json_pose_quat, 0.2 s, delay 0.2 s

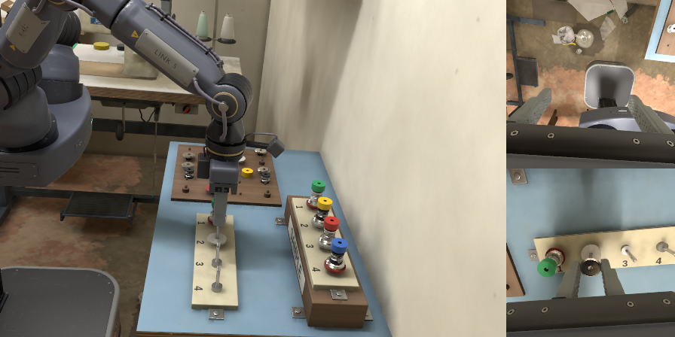R 495 -448 929, 0 0 -100, -2 -100 0, 29. L 356 206 1124, 0 0 -100, 0 -100 0, 110. Base. Camera 430 -1270 1451, 13 88 -46, 99 -9 11
{"right": {"position": [0.495, -0.448, 0.929], "rotation": [0.002, -1.000, 0.012, 0.000], "gripper": 0.029}, "left": {"position": [0.356, 0.206, 1.124], "rotation": [0.001, -1.000, 0.000, 0.001], "gripper": 0.110}, "base": [0.000, 0.000, 0.000]}

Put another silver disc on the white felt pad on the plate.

{"right": {"position": [0.495, -0.448, 0.922], "rotation": [0.002, -1.000, 0.013, 0.000], "gripper": 0.021}}
